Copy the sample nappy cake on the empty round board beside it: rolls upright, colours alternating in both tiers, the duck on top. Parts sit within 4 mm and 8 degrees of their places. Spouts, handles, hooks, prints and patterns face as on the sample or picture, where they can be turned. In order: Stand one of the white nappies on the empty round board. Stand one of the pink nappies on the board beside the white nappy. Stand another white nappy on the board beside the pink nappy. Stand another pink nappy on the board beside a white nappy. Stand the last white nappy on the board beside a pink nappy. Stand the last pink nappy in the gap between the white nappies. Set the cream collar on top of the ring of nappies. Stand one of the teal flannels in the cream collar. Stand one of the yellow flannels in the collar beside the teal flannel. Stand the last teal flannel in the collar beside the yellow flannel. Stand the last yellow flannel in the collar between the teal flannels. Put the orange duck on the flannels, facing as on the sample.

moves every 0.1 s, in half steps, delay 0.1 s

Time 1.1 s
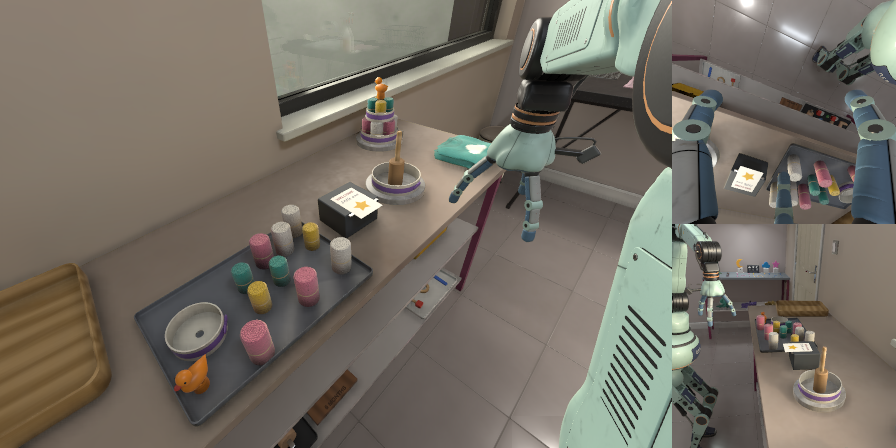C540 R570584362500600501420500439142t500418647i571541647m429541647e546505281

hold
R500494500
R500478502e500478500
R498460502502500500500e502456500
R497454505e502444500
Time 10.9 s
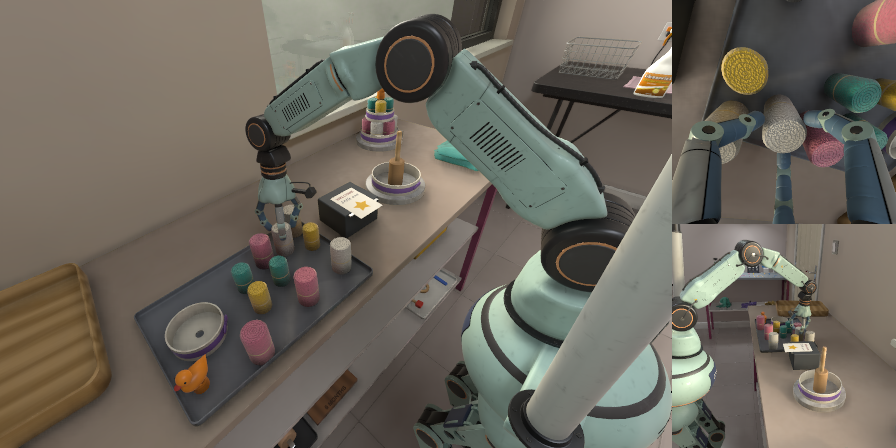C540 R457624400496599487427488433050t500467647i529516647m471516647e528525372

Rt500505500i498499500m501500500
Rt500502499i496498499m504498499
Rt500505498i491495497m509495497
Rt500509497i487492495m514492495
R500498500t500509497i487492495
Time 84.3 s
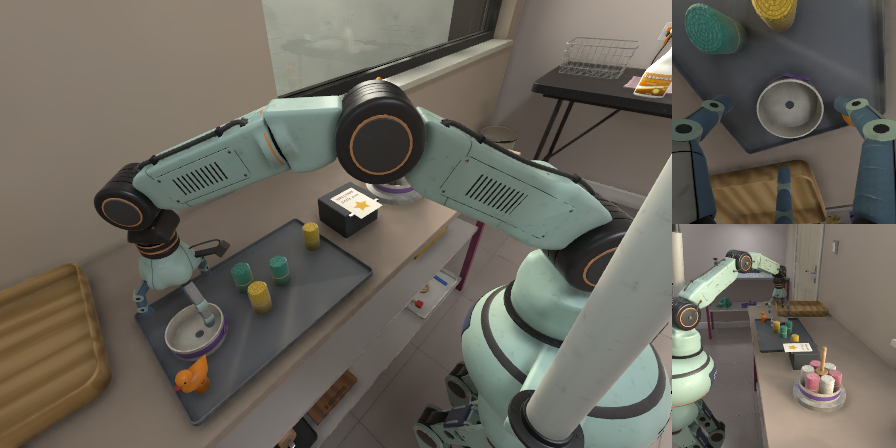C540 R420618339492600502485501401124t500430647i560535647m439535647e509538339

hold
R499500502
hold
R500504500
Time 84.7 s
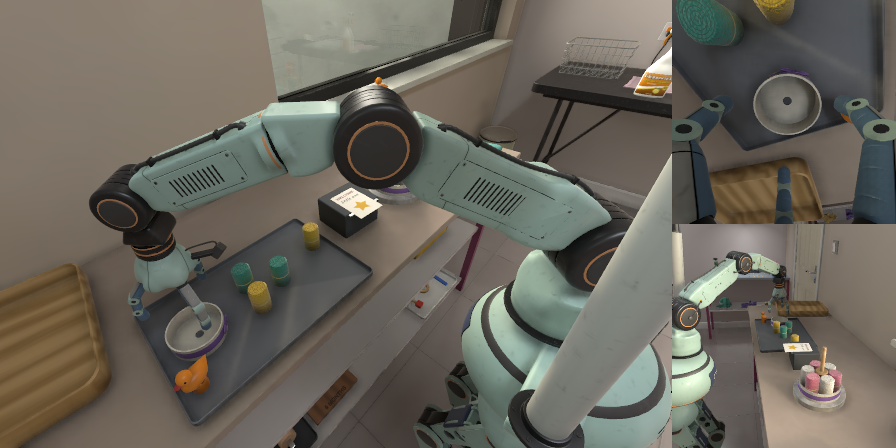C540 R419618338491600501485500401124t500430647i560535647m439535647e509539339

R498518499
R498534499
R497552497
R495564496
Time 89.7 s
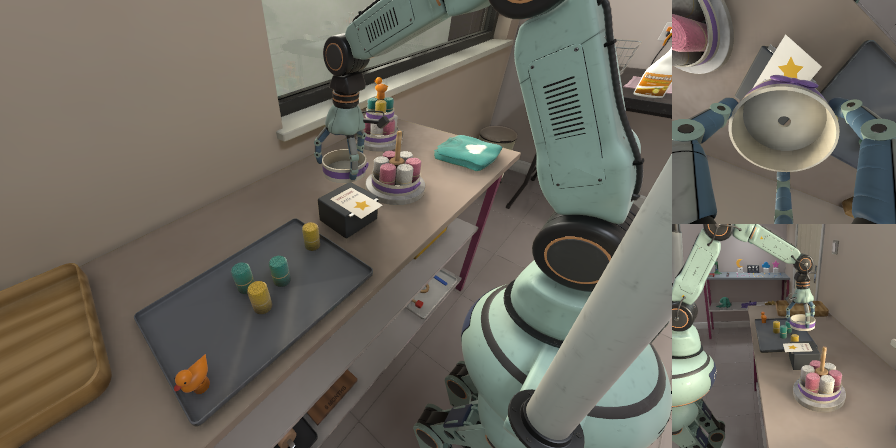C540 R504592431493600505431499428110t500436647i555531647m446530647e563500369

R574480579501516498500
R574480579503516499500
R574478579502516501500
R574480579500514500500
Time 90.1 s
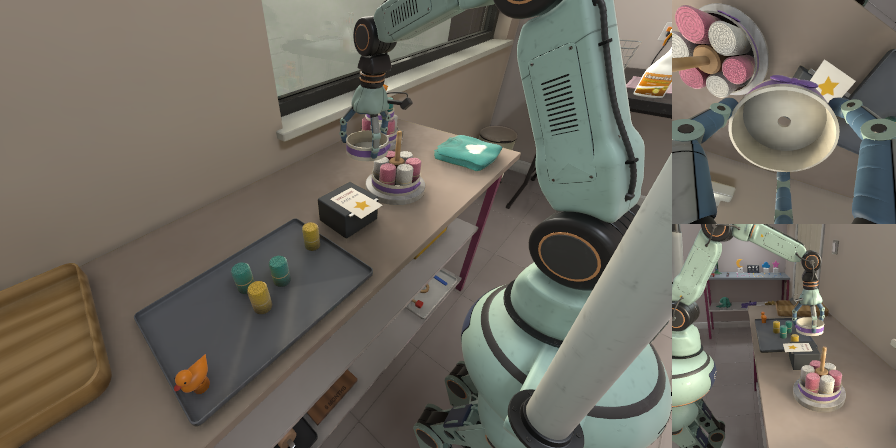C540 R520587449494600506423500437110t500436647i555531647m446530647e567502375

R573480581501514498500
R573480581501516498500
R569484574502514501500
R559490561502512501500
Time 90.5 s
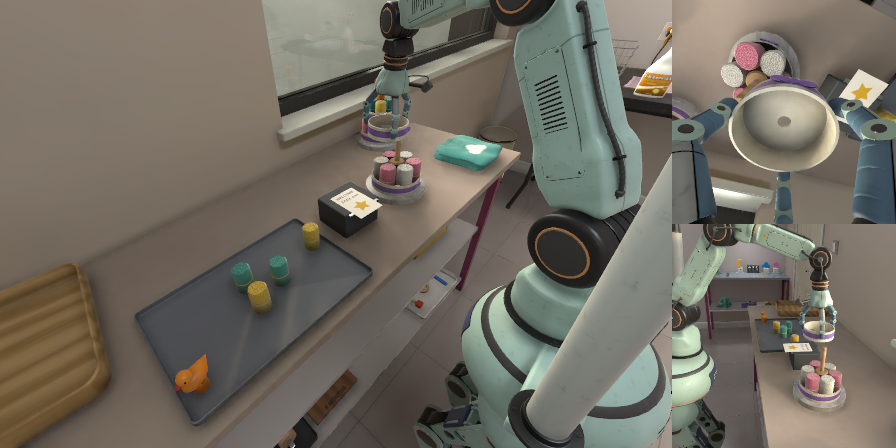C540 R536582466495600506416499446110t500436647i555531647m446530647e571506385

R541500545501510498500
R523512525501506498500
R509516510
R502508501502502501500
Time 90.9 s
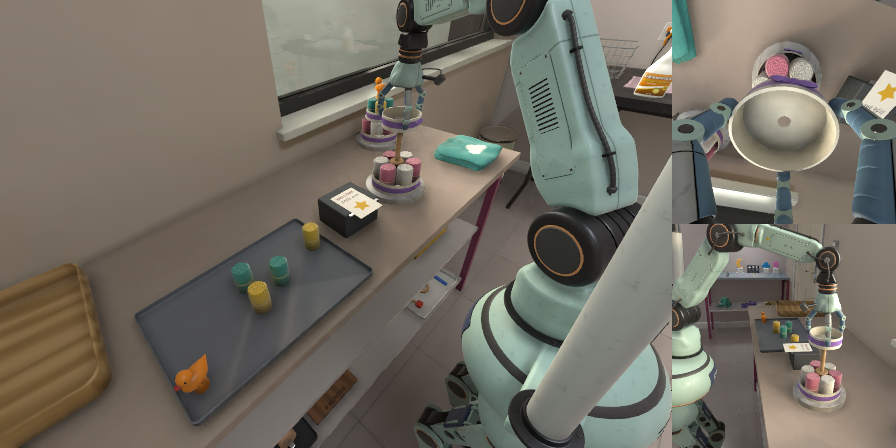C540 R544583475495600507413499451110t500436647i555531647m446530647e572509389

R500502500
hold
hold
R498506499
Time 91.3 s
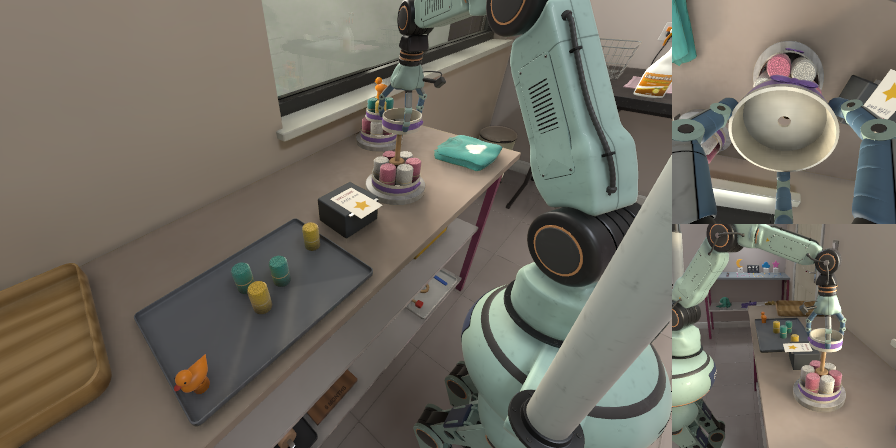C540 R544584475495600508413500451110t500436647i555531647m446530647e572509389

R496512499501500498500
R494512500
R494512500
R498514499
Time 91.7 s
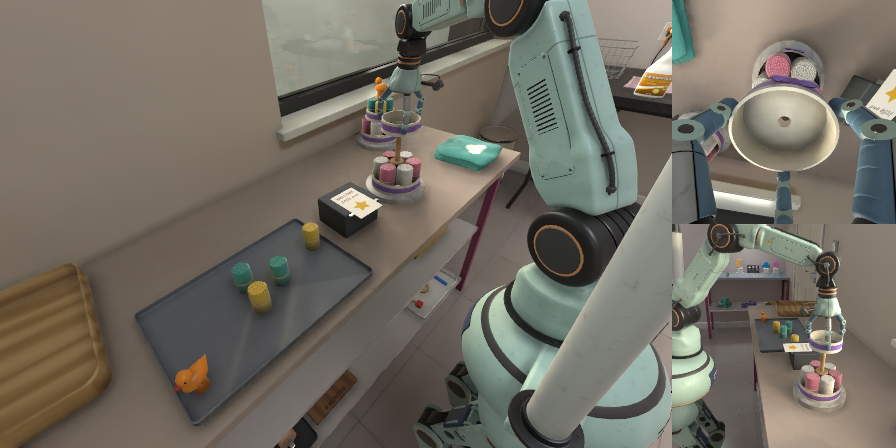C540 R543587475496600508413500451110t500436647i555531647m446530647e571509390

R500518500
R500526500
R500534500i487495501m513495501
R499542502
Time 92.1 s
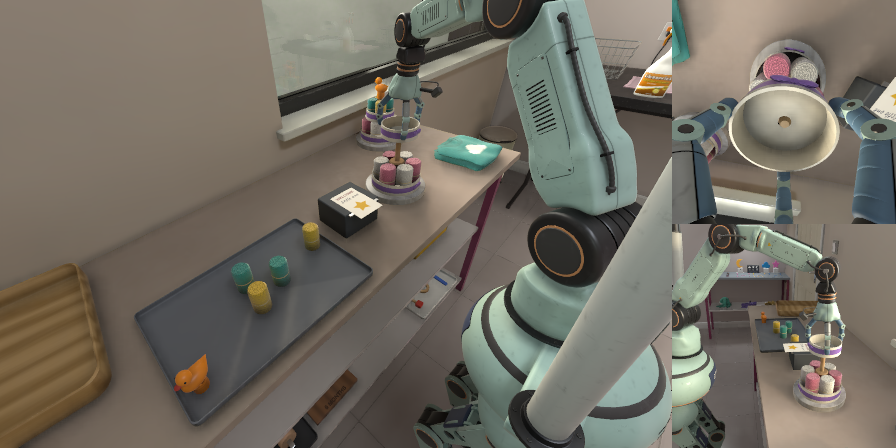C540 R543592475496600508413500451110t500436647i555531647m446531647e571510391

R497546501
R498550499
R500552500
R500548500
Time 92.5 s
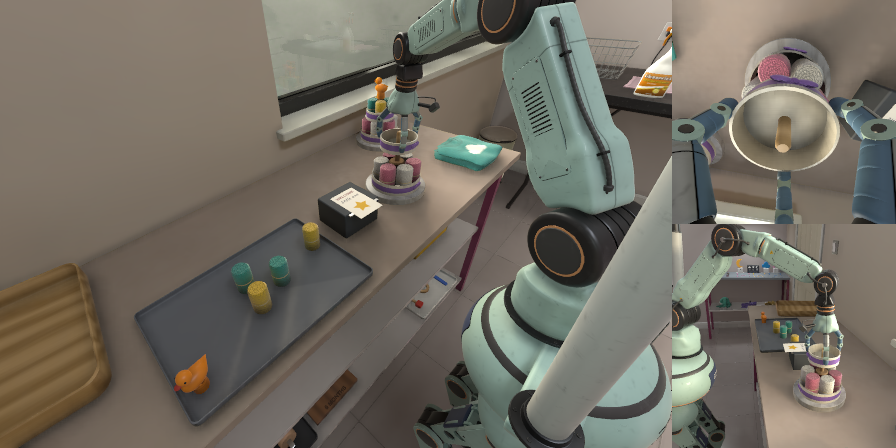C540 R543603475496600508413500451110t500436647i555531647m447531647e570512393

R500540500m511493500
R500534500
R500528500
R500520500
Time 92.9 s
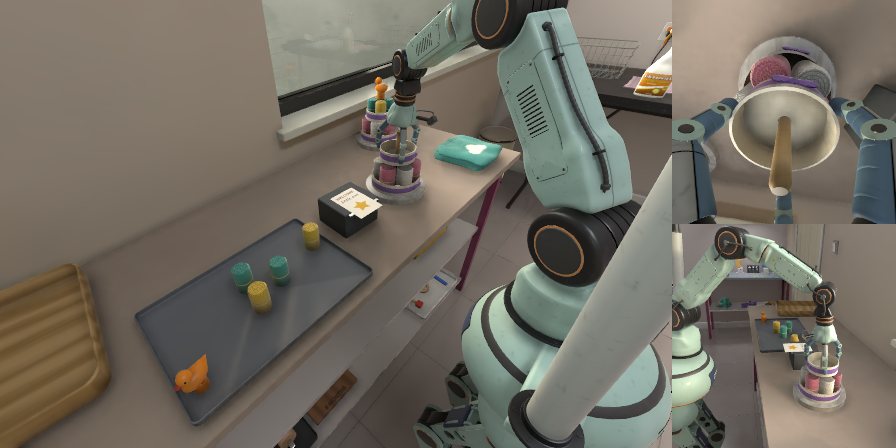C540 R543611475496600508413500451110t500436647i555531647m446531647e569514395

R500512500
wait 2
Rt500504501i493497501m506497501
Rt500499500i501500500m501500500
R500500500t500498500i502501500m498501500
R500498500t500497500i503502500m497502500
R500496500
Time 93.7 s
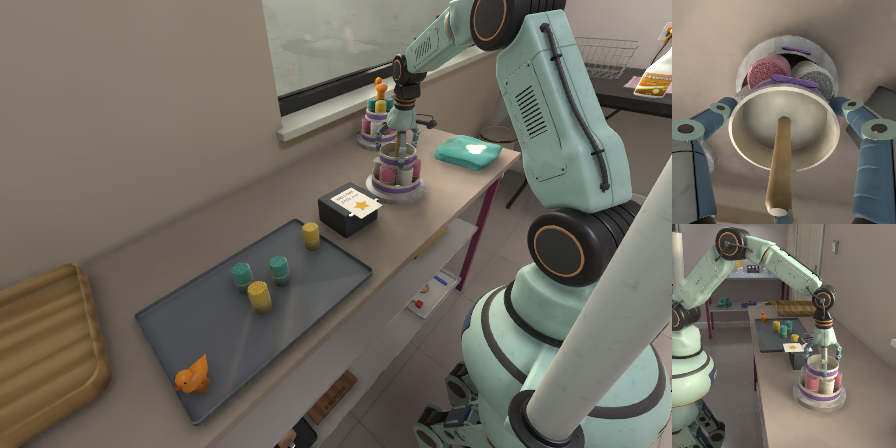C540 R543612475496600508413500451114t500434647i557532647m444531647e569514395

R499494502i501501500m498501500
R499486502m499501500
R500476500m499501500
R499460497i500501500
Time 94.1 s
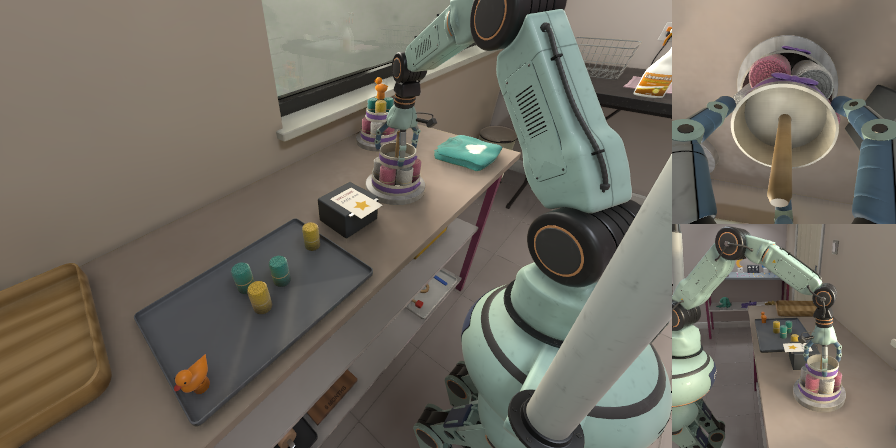C540 R543610475496600508413500451118t500432647i558533647m442533647e569514395

R497444497
R491434490
R483432483498500499500
R480446480
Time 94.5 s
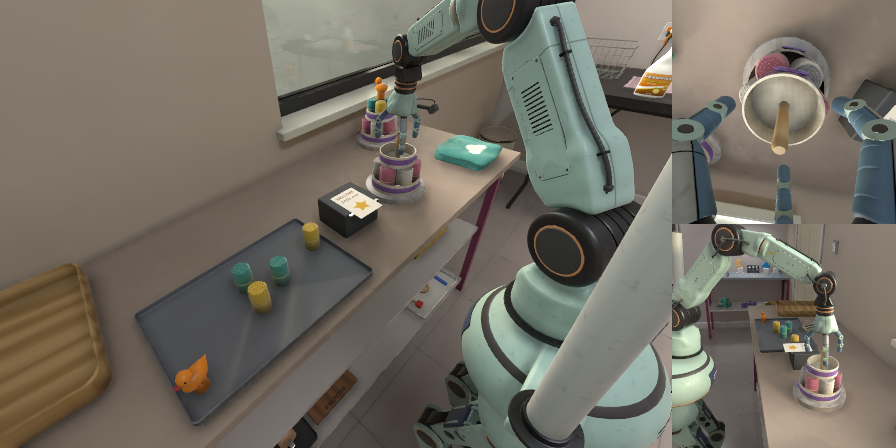C540 R542597473496600508413500451118t500432647i558534647m442533647e570510390

R479464482
R487484489
hold
hold
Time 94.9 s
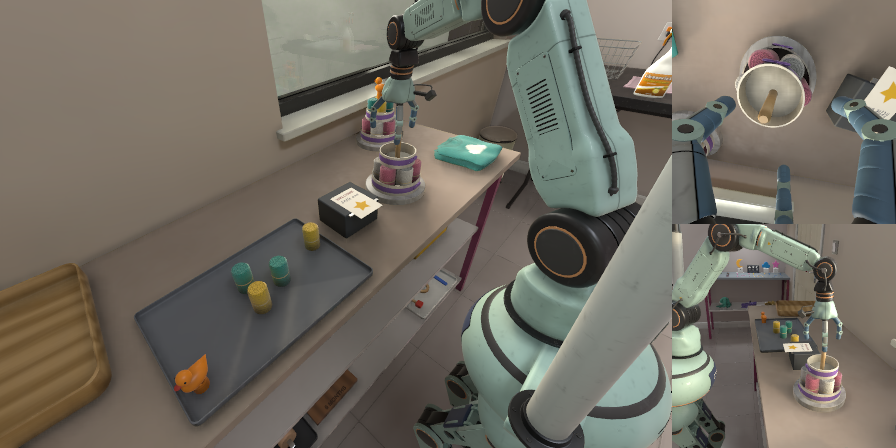C540 R538590470496600508413500451118t500432647i558534647m442533647e569508387

hold
R488490487t500512500i491495500m510495500
R470482470
R452482451t500510499i491495499m510495499
